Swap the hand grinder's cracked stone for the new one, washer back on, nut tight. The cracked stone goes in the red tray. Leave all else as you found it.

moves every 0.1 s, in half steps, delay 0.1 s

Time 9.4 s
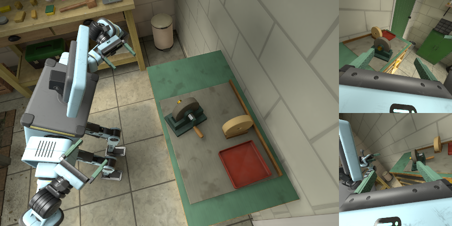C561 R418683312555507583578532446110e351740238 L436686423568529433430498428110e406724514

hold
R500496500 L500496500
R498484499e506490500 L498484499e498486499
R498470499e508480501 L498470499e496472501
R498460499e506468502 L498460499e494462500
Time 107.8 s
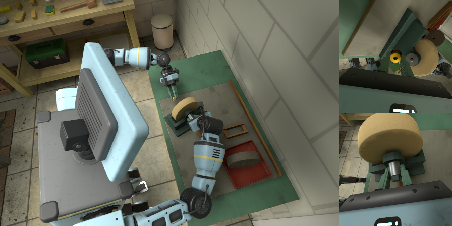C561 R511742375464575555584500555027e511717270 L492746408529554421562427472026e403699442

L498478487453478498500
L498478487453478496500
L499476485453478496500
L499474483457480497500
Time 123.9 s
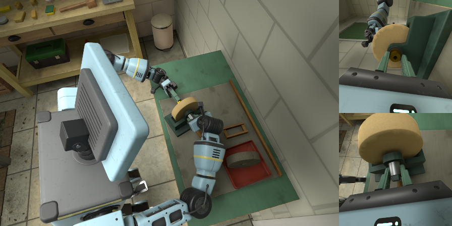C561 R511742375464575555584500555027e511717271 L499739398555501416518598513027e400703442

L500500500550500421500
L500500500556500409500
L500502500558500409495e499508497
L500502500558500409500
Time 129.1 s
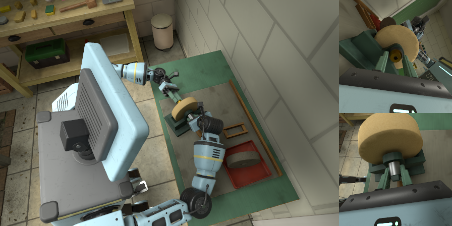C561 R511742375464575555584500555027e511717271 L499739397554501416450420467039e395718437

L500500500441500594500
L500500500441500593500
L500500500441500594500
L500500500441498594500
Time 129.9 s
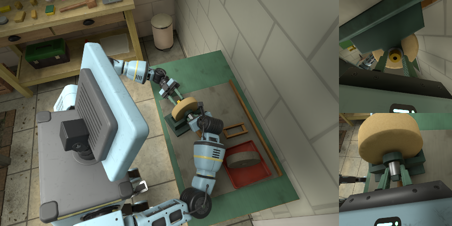C561 R511742375464575555584500555027e511717271 L499739397554500416572449547039e398711440

L500498500441500593500
L500498500443500593500
L500500500441500594500
L500500500441500593500
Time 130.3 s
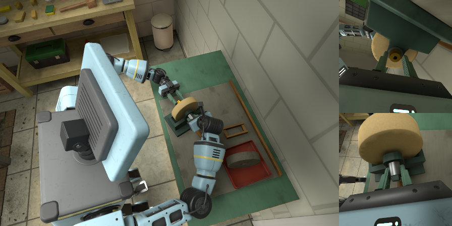C561 R511742375464575555584500555027e511717271 L499739397555500416582519554039e399707441

L500500500441500594500
L500500500441500593500
L501500498446500586500
L501500498466500554500
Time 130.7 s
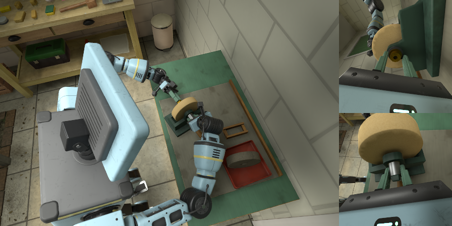C561 R511742375464575555584500555027e511717271 L499739397555500416535591524039e400705441

L500500500488500519500
hold
hold
L500500500508500488483
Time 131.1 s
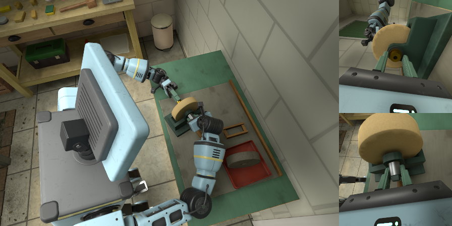C561 R511742375464575555584500555027e511717271 L499739397555500416512599508039e400704442

L498500499517500472500
L499500497534500446500e500502500
L499500497550500421500
L499500497558500409500
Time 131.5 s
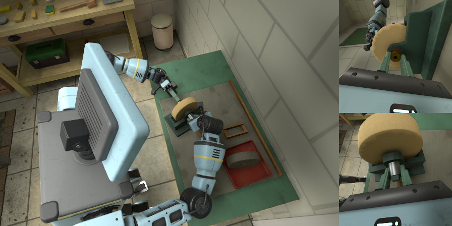C561 R511742375464575555584500555027e511717271 L499739397555500417527595518026e400705441

L501502498559500407495
L501502498558502409500
L500502500558500409500
L500502500558500409500
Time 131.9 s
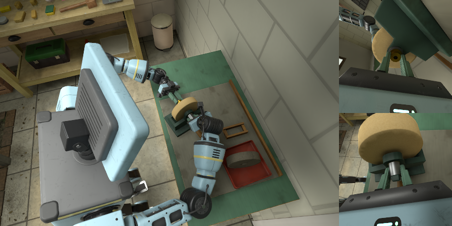C561 R511742375464575555584500555027e511717270 L499739397555499416579534551026e399708441

L500502500560500410500
L500502500560500410500e497508497
L502502501558500409500
L502502501558500409500
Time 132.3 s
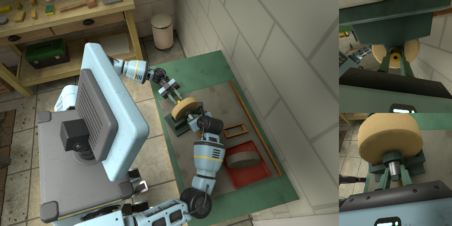C561 R511742375464575555584500555027e511717270 L499739397554500416575455548026e398711440

L502502501559498407500
L502502501558498409500e497512497
L502502501558498409500
L502502501558498409500
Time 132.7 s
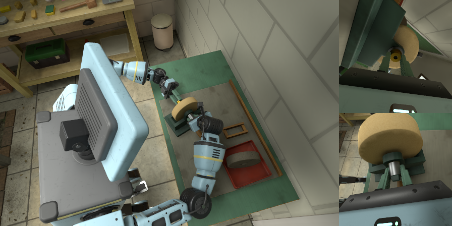C561 R511742375464575555584500554027e511717270 L499739397554499416531407520026e397714439

L502500501558498409500
L502500501558498409500
L502500501561498408500e495514494
L502500501558498409500
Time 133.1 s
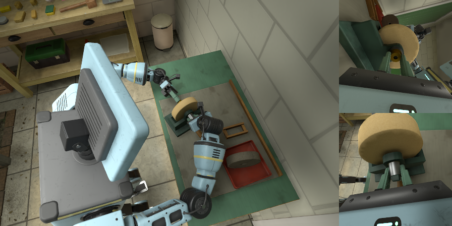C561 R511742375464575555584500555027e511717270 L499739397554500416457414473026e396718437

L502498501559498407500
L502498501559498407500
L502498501558498409500e496518492
L502498501558498409500
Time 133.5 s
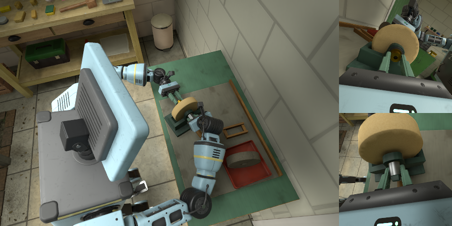C561 R511742375464575555584500555027e511717270 L499739397554501416418479447026e395722435

L502498501559500407500
L501498498557500407500
L501498498556500409500e497528484
L501498498556500409500
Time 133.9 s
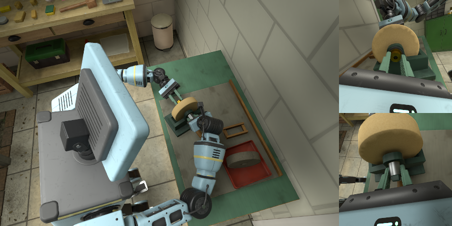C561 R511742375464575555584500555027e511717270 L499739397554501416426548453026e394728433

L501498498553500414500
L499500497534500446500
hold
hold
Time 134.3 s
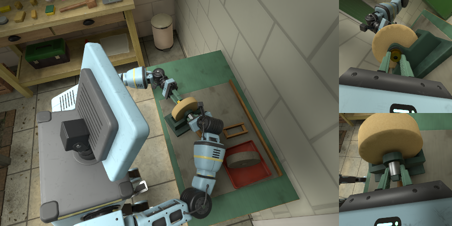C561 R511742375464575555584500555027e511717270 L499739397555500416474595483026e393734429

L500500500500500500500
hold
L498500499496500507512
L499500497475500538500
L500500500454500571500
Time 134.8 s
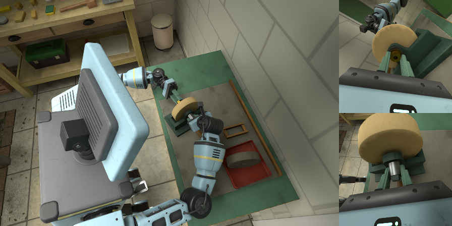C561 R511742375464575555584500555027e511717271 L499739397555500416475596484035e393734429

L501500503445500587500
L500500500444500591500
L498500499444500591500
L500500500442500591500
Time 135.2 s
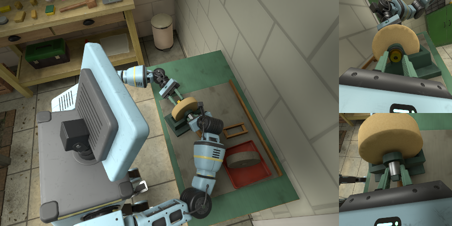C561 R511742375464575555584500555027e511717271 L499739397554501416429553454038e394728433

L500500500442498591500
L500500500444500591500
L500500500444500591500e506470514
L500500500444498589500
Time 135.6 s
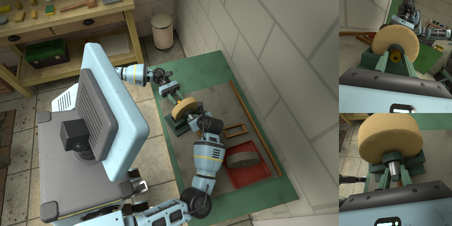C561 R511742375464575555584500555027e511717271 L499739397554501416417484446038e395723435

L500498500442498591500
L498498499442500591500
L500500500442500591500
L500500500442500591500
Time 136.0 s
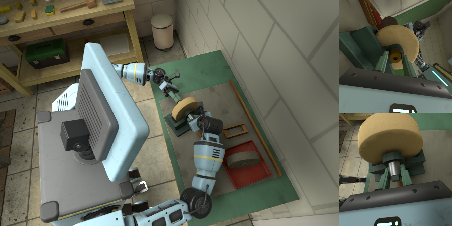C561 R511742375464575555584500555027e511717271 L499739397554500416460412474038e396718438

L500500500444500589500
L500500500444500589500
L500500500442500591500e506478506
L499500502442500591500
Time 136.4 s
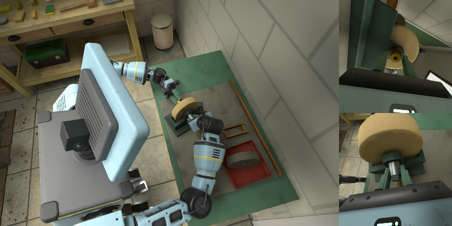C561 R511742375464575555584500555027e511717271 L499739397554500416517402511038e397715439

L499500502444500591500
L500502500443500593500
L500498500442500591500
L500498500442500589500
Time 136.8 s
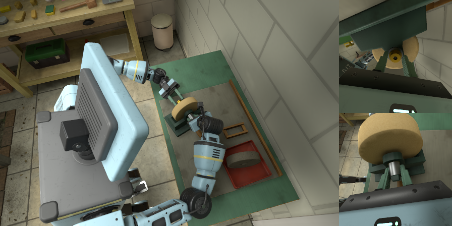C561 R511742375464575555584500555027e511717271 L499739397555500416576457549038e398711440

L500500500444500591500
L500500500444500591500
L500500500442500589500
L500500500442500589500
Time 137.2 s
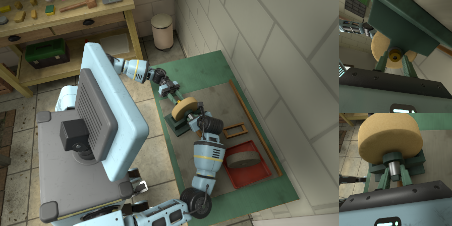C561 R511742375464575555584500555027e511717271 L500739397555500416581527553038e399708441

L500500500442500591500e509482505
L500500500447500586500
L500500500467500552500
L500498500488500517500
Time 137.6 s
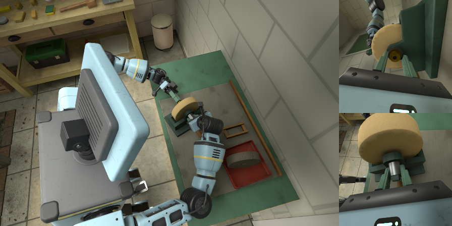C561 R511742375464575555584500555027e511717271 L500739397555501416533592522038e400705441

hold
hold
L500500500508500488461
L500500500517500472500
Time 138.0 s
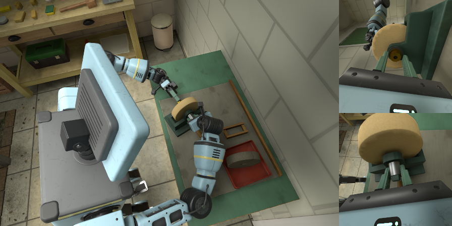C561 R511742375464575555584500555027e511717270 L500739397555500416526595517038e400705442

L499500497534500446500
L499502497550500421500
L501502498558500411500
L501502498559500407500
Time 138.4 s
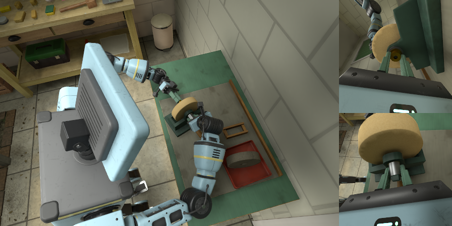C561 R511742375464575555584500555027e511717270 L500739397555500417559571538026e399706441

L500502500561500408500
L500504500561500408500
L500504500561500408500e499508497
L502504501560500410500
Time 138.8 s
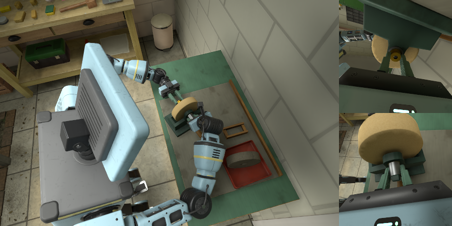C561 R511742375464575555584500555027e511717270 L499739397554499416584496554026e398710440

L502504501560500410500
L502504501561498408500
L502504501558498409500
L502502501561498408500
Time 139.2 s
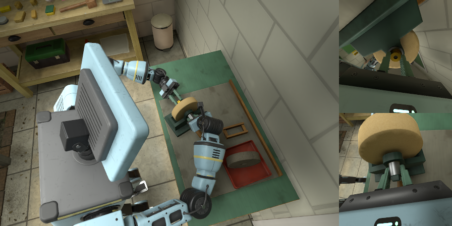C561 R511742375464575556584500554027e511717270 L499739397554499416555424536026e397712439

L504502501561498408500
L504502501559498407500e495512496
L504502501559498407500
L504500501559498407500
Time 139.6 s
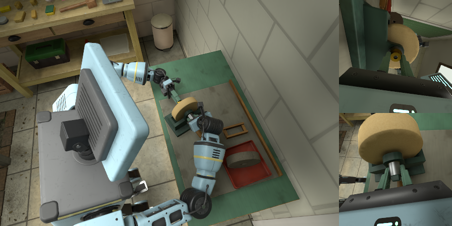C561 R511742375464575556584500554027e511717270 L499739397553500415499400500026e396716438

L504500501559496407500
L502500501559498407500
L502498501559498407500
L502498501556498411500e494516492
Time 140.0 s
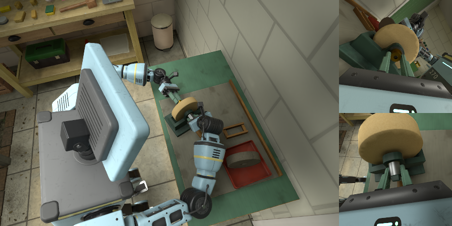C561 R511742375464575555584500555027e511717270 L499739397553500415432441457026e395721436

L502498501543498432500
L502498501529498455500
L502498501522498465500
L502498501521498467500
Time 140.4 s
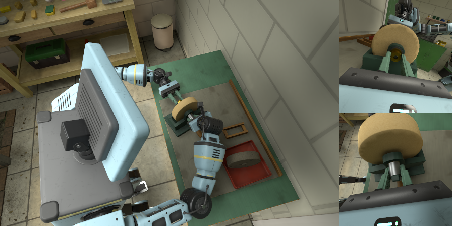C561 R511742375464575556584500555027e511717270 L499739397554501416416498446026e395724435

R500498500499500502500 L500500500496500507500
hold
hold
R500498500
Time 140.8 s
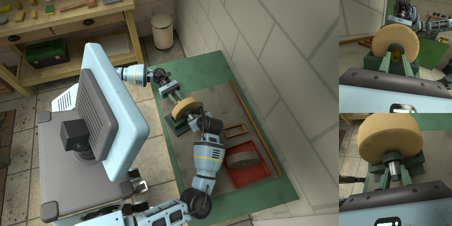C561 R511742375464575556584499555027e511717270 L499740397554501416416500446026e395724435

R500498500502500501500
L500500500503500497500
L500500500510500482500
L500500500517500474500
L500500500512500483500
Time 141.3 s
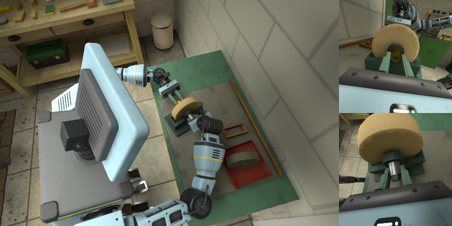C561 R511742375465575556584498555027e511718270 L499740397554501416416506446026e394725434

hold
hold
R498498499497500503538 L498500499502500494538
hold
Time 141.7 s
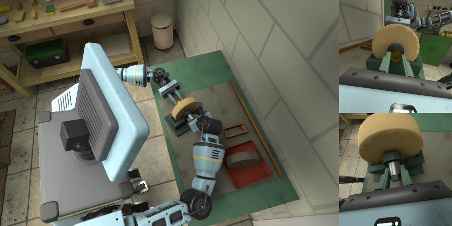C561 R511742375466575557583497555027e511718270 L499740397554501416417513447028e394725434

L500500500
hold
R501502498499500502500
hold
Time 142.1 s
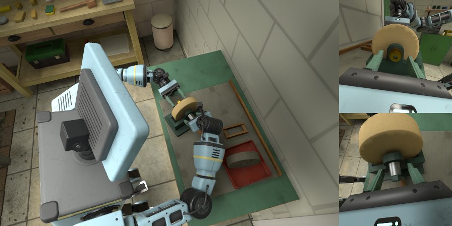C561 R511742375465575556584498555065e511717270 L499740397554500416417515447064e394726434

R501500498 L499500502
R503494497 L496500505
R507488492 L492498512
R509478486 L486496523
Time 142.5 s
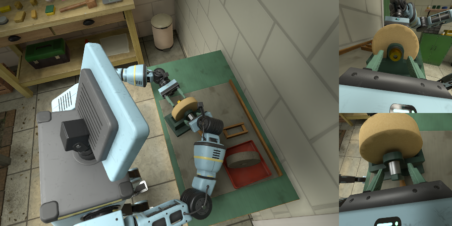C561 R511741374465575556584499555065e511717270 L499740398554500416417516447064e394726434

R512468481 L480494529
R516458476 L476486536
R517450472 L475474540
R518442470 L475464538
